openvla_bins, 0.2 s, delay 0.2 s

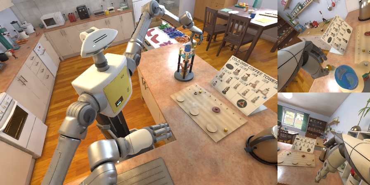R 67 169 543, 54 16 83, 78 -47 -41, 104, tips 9 -10 133, 25 112 135, 7 113 135, -11 113 131. L 510 -443 1147, 14 72 68, -92 -16 36, 28, tips 15 -29 134, 25 -73 136, 6 -73 135, -11 -44 71. Base. Camera 927, -13 -69 -71

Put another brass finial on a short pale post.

128 128 128 128 128 128 255 128 128 128 128 128 128 128 128 128 128 128 128 128 128 128 128 129 129 70 128 128 128 128 128 128 128 128 128 128 128 128 128 128 128
